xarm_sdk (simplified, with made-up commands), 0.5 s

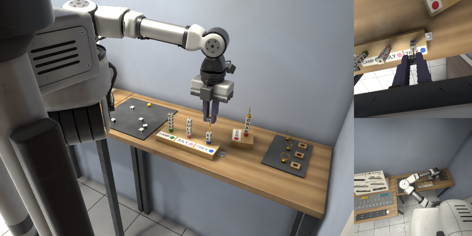R 620 -42 921, -1 0 -100, 15 -99 0, 13. Base. Camera 49 -386 1323, 66 54 -52, 63 -77 -1
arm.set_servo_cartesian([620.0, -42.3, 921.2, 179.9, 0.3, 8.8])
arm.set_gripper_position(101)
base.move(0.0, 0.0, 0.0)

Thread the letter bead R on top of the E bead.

arm.set_servo_cartesian([620.0, -42.4, 911.2, 179.8, 0.2, 8.9])
arm.set_gripper_position(1)
